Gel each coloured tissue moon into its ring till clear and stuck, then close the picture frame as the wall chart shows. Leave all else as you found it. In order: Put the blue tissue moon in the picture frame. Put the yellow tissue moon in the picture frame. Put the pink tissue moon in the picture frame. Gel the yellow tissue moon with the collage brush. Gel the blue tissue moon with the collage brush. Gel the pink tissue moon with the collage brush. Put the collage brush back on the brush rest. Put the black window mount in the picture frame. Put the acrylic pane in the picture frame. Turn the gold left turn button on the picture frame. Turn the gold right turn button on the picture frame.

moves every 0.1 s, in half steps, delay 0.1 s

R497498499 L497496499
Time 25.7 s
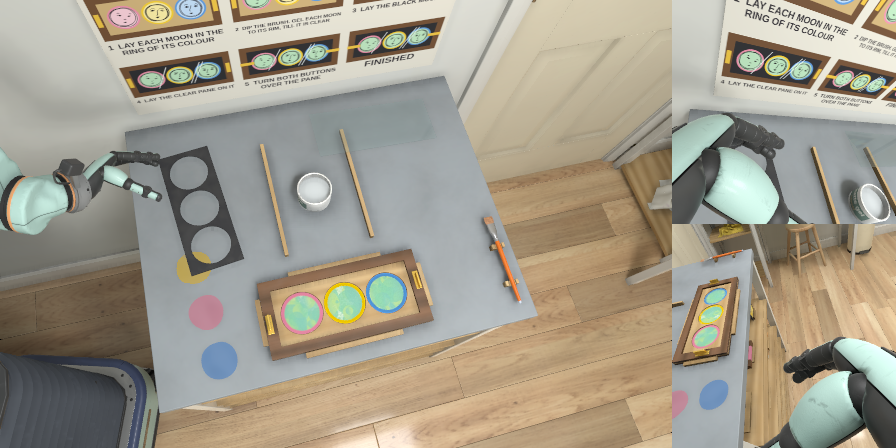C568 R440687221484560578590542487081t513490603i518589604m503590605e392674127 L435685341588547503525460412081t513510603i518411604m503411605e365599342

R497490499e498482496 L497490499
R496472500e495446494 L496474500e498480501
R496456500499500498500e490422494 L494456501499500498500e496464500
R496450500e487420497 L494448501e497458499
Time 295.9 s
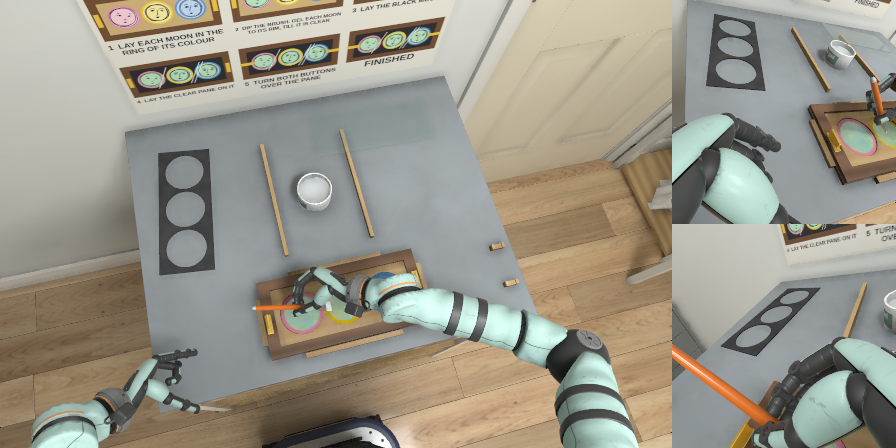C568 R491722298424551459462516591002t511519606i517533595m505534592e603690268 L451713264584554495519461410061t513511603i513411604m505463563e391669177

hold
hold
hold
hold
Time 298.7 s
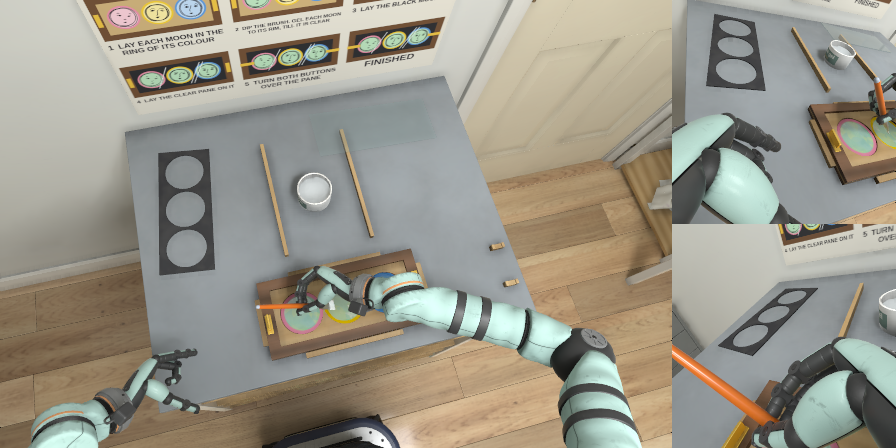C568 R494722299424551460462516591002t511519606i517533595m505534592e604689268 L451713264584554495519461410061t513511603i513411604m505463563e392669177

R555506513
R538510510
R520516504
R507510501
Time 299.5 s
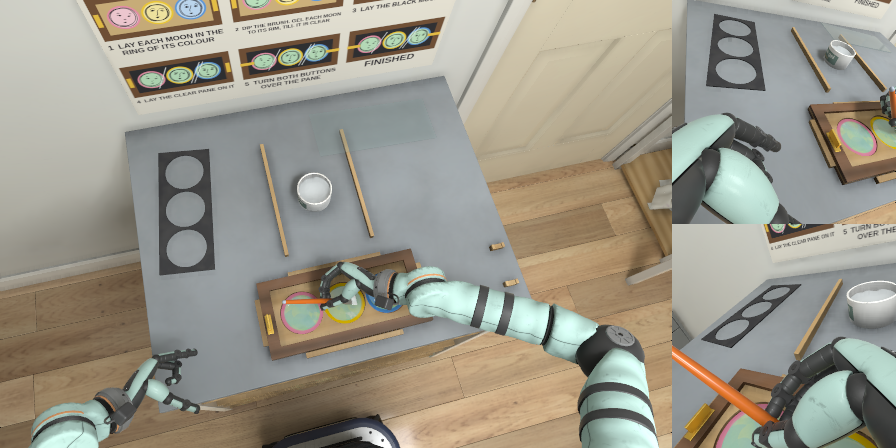C568 R504726302424551459462516591002t511519606i517533595m505534592e612683269 L451713264584554495519461410061t513511603i513411604m505463563e392669177

hold
hold
R500496496
hold
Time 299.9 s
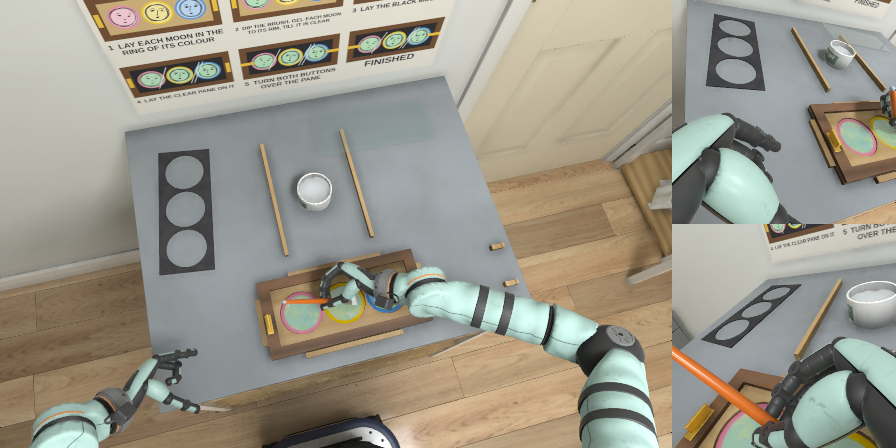C568 R504726301424551459462516591002t511519606i517533595m505534592e612684268 L451713264584554495519461410061t513511603i513411604m505463563e392669177

R501498497
hold
hold
hold
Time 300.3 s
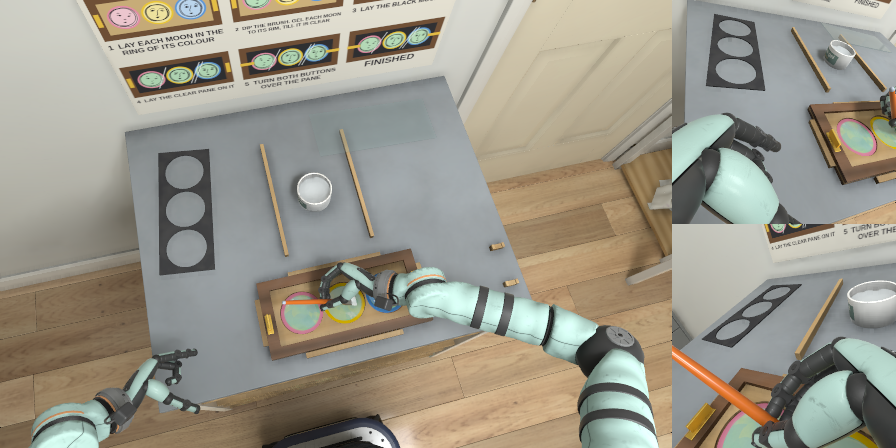C568 R504726301424551459462516591002t511519606i517533595m505534592e612684268 L451713264584554495519461410061t513511603i513411604m505463563e392669177

hold
hold
hold
hold
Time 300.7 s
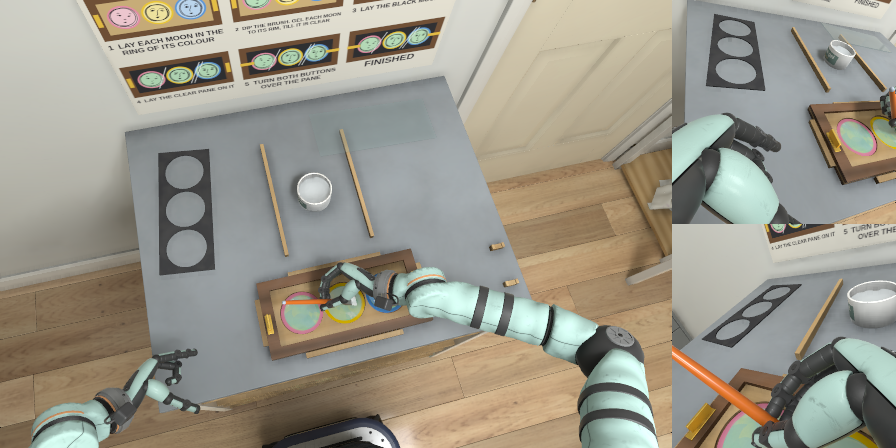C568 R504726301424551459462516591002t511519606i517533595m505534592e612684268 L451713264584554495519461410061t513511603i513411604m505463563e392669177

hold
hold
hold
hold
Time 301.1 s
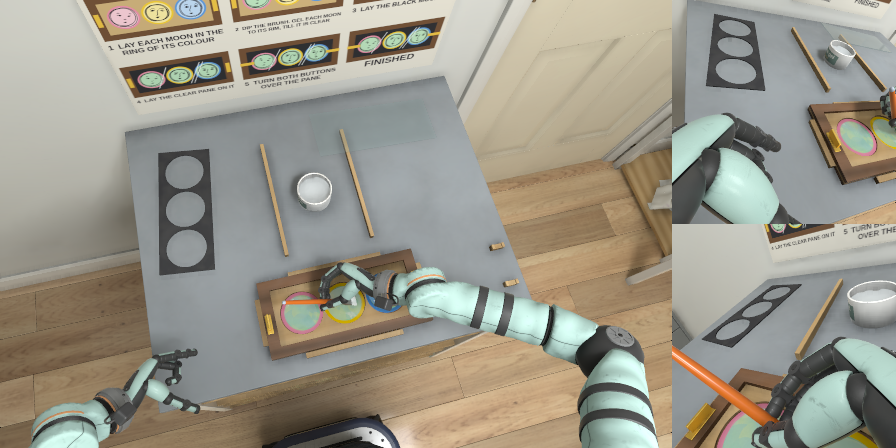C568 R504726301424551459462516591002t511519606i517533595m505534592e612684268 L451713264584554495519461410061t513511603i513411604m505463563e392669177

hold
hold
hold
hold
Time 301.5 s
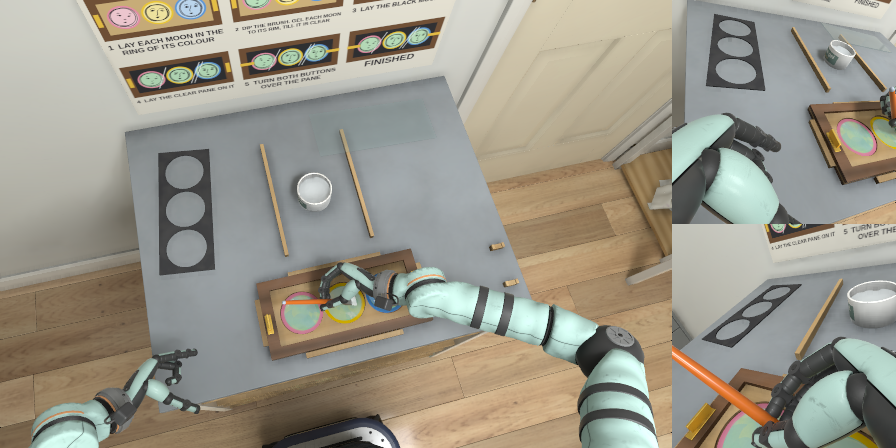C568 R504726301424551459462516591002t511519606i517533595m505534592e612684268 L451713264584554495519461410061t513511603i513411604m505463563e392669177

hold
hold
hold
hold
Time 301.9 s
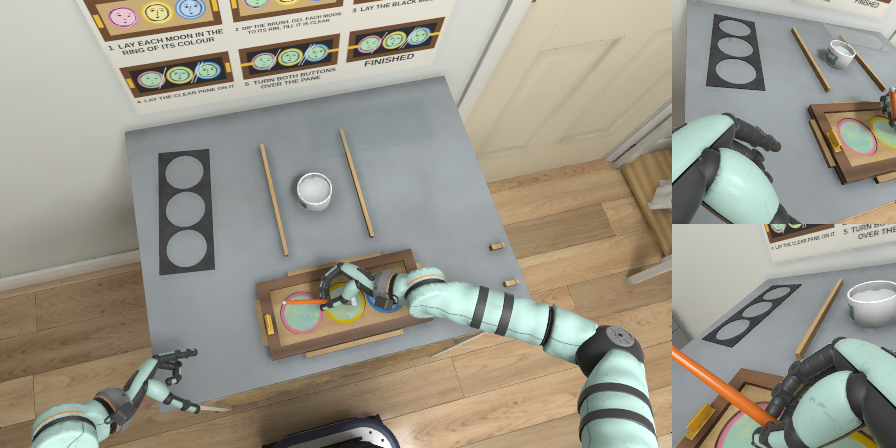C568 R504726301424551459462516591002t511519606i517533595m505534592e612684268 L451713264584554495519461410061t513511603i513411604m505463563e392669177

hold
hold
hold
hold
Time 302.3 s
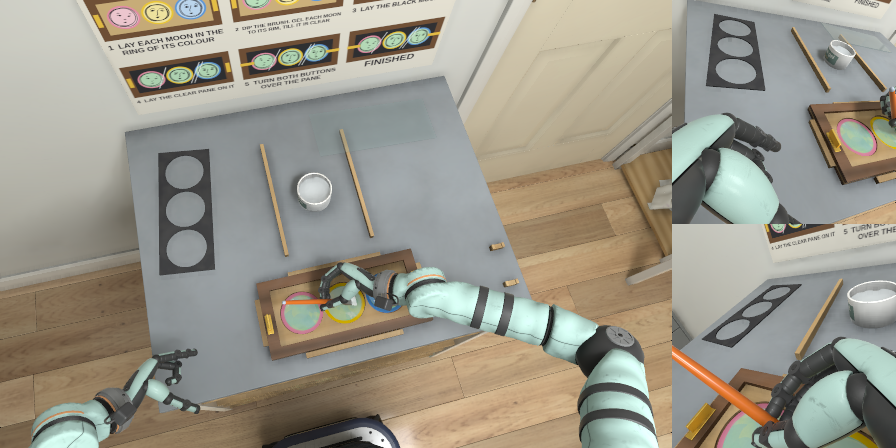C568 R504726301424551459462516591002t511519606i517533595m505534592e612684268 L451713264584554495519461410061t513511603i513411604m505463563e392669177

hold
R508494507
R516494514
R514498506
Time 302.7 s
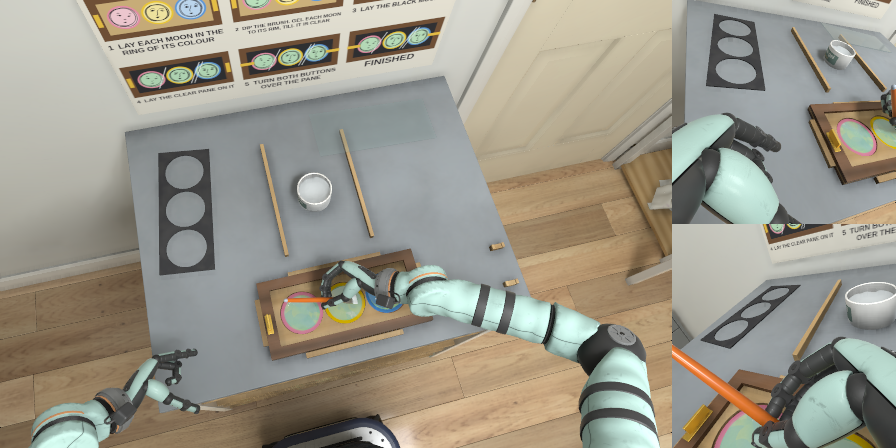C568 R505726303424551460462516591002t511519606i517533595m505534592e612682269 L451713264584554495519461410061t513511603i513411604m505463563e392669177

R510502493
R506500481
R501498475
R493498472498500501500
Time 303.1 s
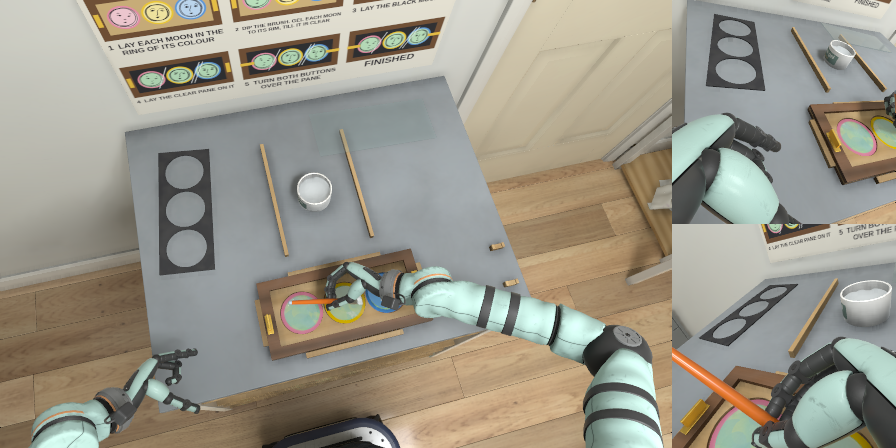C568 R507727301424551459462516591002t511519606i517533595m505534592e614682268 L451713264584554495519461410061t513511603i513411604m505463563e392669177

R488498472
R481496476500500500500
R477496480
R474498484
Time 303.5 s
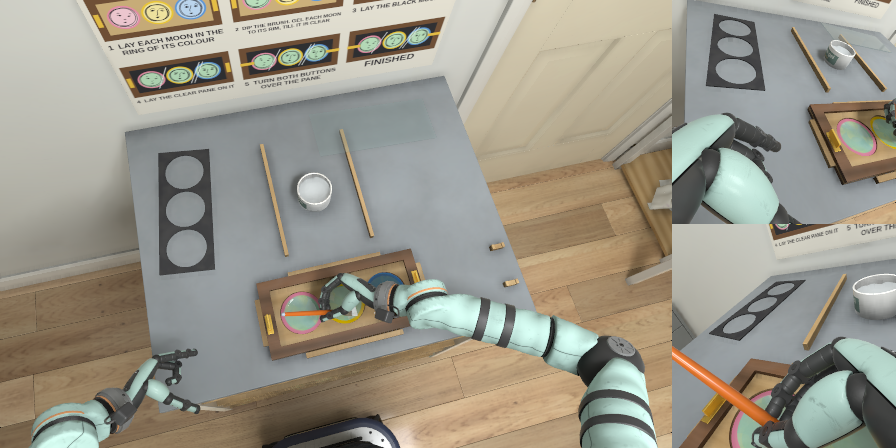C568 R503727296424551459462517591002t511519606i517533595m505534592e613687265 L451713264584554495519461410061t513511603i513411604m505463563e392669177

R472498489
R470496497
R470496504
R474498511
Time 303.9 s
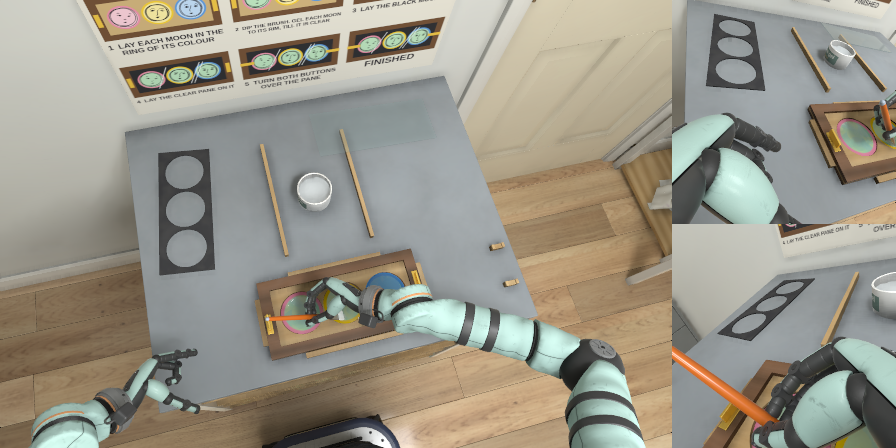C568 R496726295424551459462517591002t511519606i517533595m505534592e606692265 L451713264584554495519461410061t513511603i513411604m505463563e392669177

R478498513
R484494512
R489490510
R496480504
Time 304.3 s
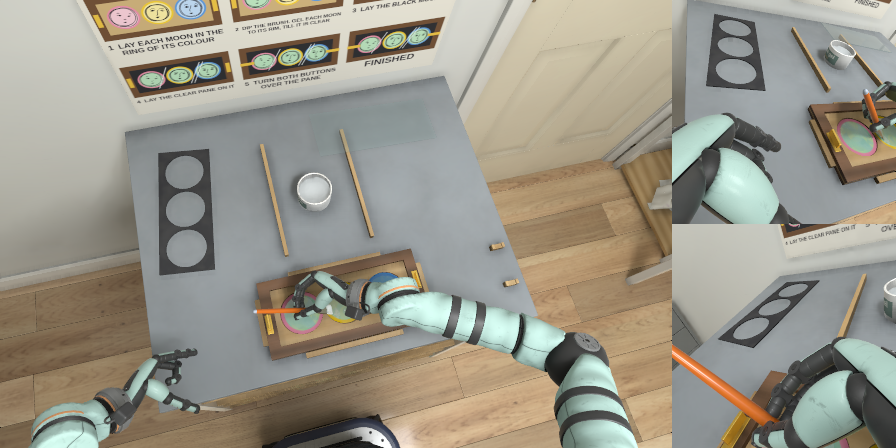C568 R491726298424551459462517591002t511519606i517533595m505534592e602691267 L451713264584554495519461410061t513511603i513411604m505463563e392669177

R502474499
R504480498
hold
hold
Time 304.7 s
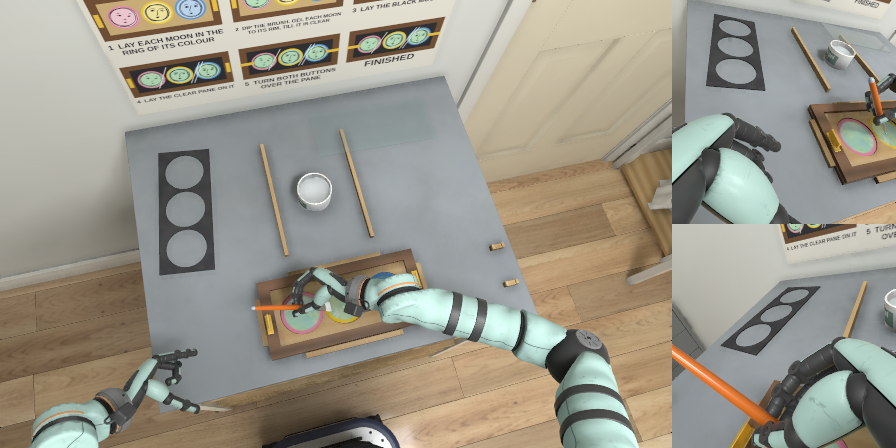C568 R491722298424551459462517591002t511519606i517533595m505534592e602690268 L451713264584554495519461410061t513511603i513411604m505463563e392669177

hold
hold
hold
hold
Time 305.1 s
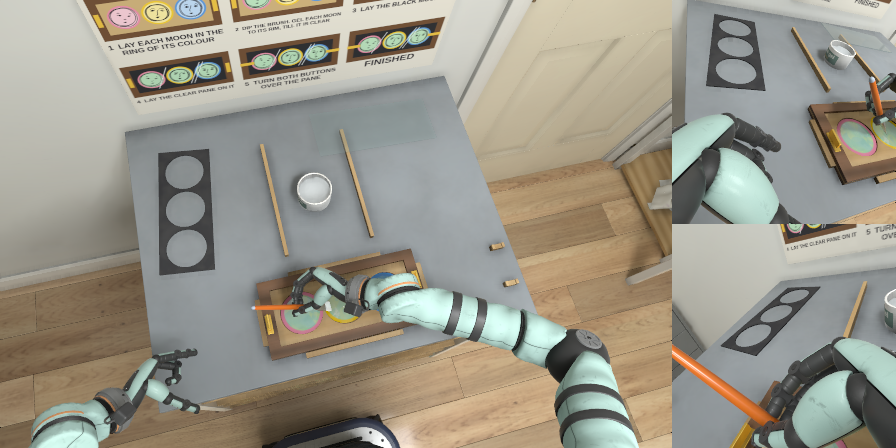C568 R491723298424551459462517591002t511519606i517533595m505534592e602690268 L451713264584554495519461410061t513511603i513411604m505463563e392669177

hold
hold
hold
hold
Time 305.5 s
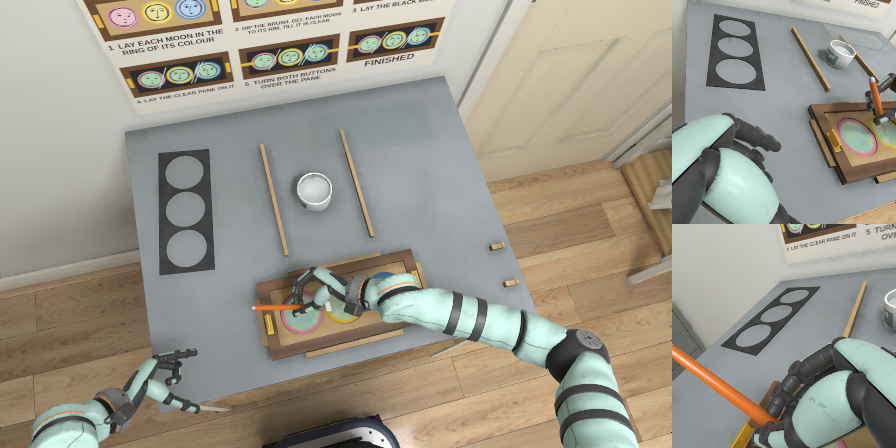C568 R491723298424551459462517591002t511519606i517533595m505534592e602690268 L451713264584554495519461410061t513511603i513411604m505463563e392669177

hold
hold
hold
hold
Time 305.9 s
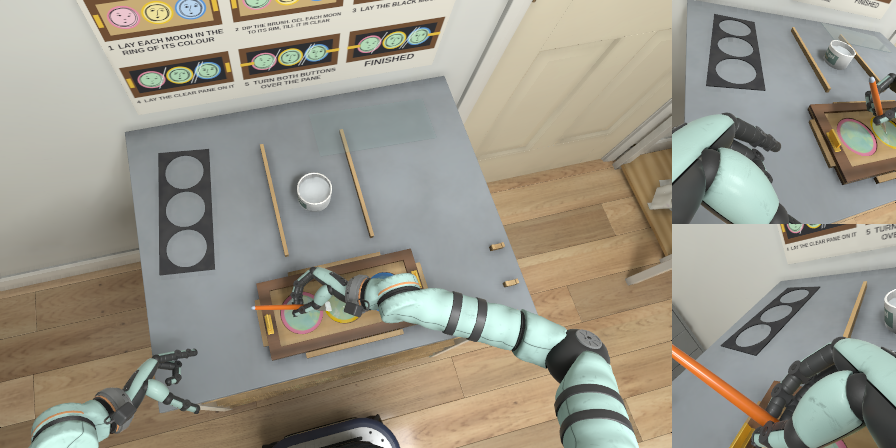C568 R491723298424551459462517591002t511519606i517533595m505534592e602690268 L451713264584554495519461410061t513511603i513411604m505463563e392669177

hold
hold
hold
hold
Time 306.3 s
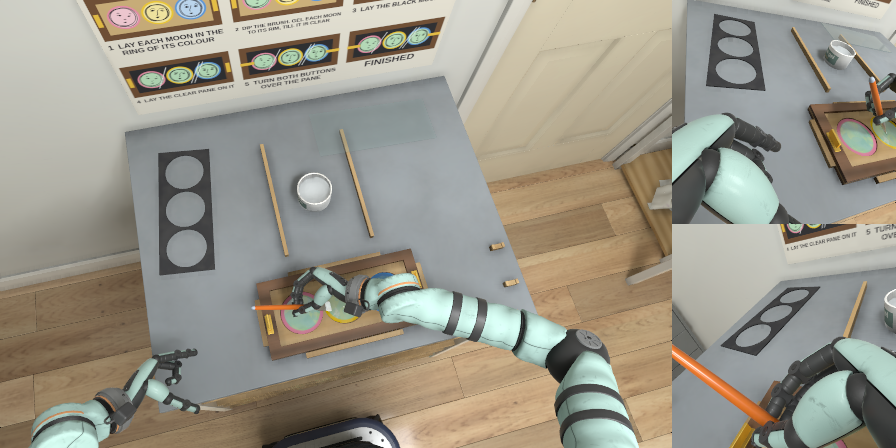C568 R491723298424551459462517591002t511519606i517533595m505534592e602690268 L451713264584554495519461410061t513511603i513411604m505463563e392669177

hold
hold
hold
hold
